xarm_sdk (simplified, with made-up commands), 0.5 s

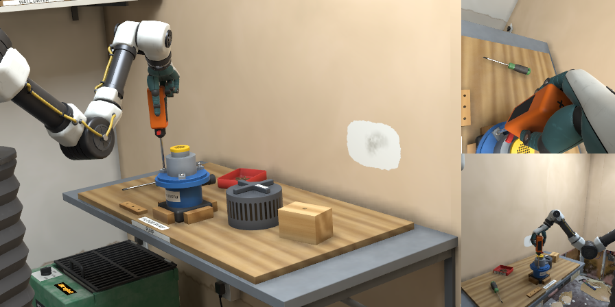R 575 -229 302, 0 2 -100, 91 42 1, 35, tips 18 20 124, 24 71 125, 6 70 125, -10 43 56, -22 42 51. Base. Camera -1111 -1277 640, 87 44 -23, 43 -90 -7
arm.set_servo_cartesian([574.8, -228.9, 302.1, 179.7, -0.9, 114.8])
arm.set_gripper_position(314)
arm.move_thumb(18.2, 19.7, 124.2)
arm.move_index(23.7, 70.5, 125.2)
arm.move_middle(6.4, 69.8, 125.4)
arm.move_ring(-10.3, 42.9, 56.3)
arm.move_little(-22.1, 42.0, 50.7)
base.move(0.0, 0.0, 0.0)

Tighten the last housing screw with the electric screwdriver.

arm.set_servo_cartesian([574.4, -228.9, 306.4, 179.4, -1.1, 121.8])
arm.set_gripper_position(178)
arm.move_thumb(21.4, 62.8, 107.2)
arm.move_index(21.3, 50.0, 118.7)
arm.move_middle(5.1, 50.2, 117.3)
arm.move_ring(-10.6, 42.1, 55.9)
arm.move_little(-21.7, 42.0, 50.7)
